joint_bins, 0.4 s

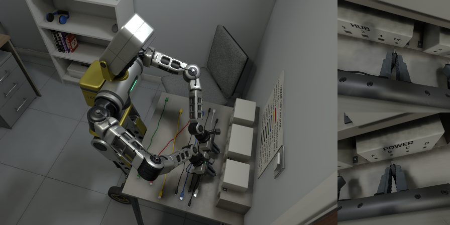R joints 83 27 -122 89 -149 48 -82, 569 -137 46, 65 2 -76, 2 -100 0, 11. L joints 79 5 -118 74 -141 57 -80, 567 0 46, 65 1 -76, 2 -100 0, 11. Torso joints 423. Base. Camera 502 -746 1285, -17 59 -79, 96 29 1

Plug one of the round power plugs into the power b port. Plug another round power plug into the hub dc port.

128 124 128 117 134 122 122 0 128 128 128 128 128 128 128 0 128 128 128 128
